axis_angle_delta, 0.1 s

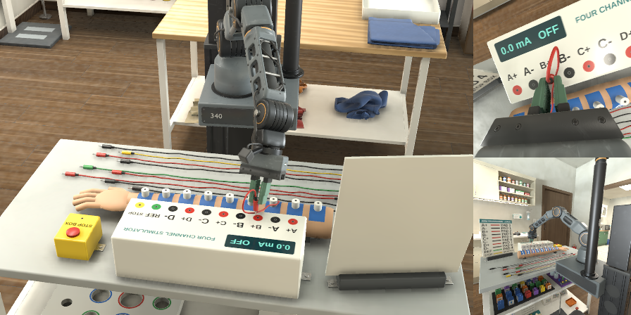R 703 115 166, 51 -12 -85, -24 -97 0, 11. Base. Camera 1871 183 1035, -83 -8 -54, -10 99 0

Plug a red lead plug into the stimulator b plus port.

position: -0.1 0.3 -0.4; gripper: 0.0
base: 0.0 0.0 0.0
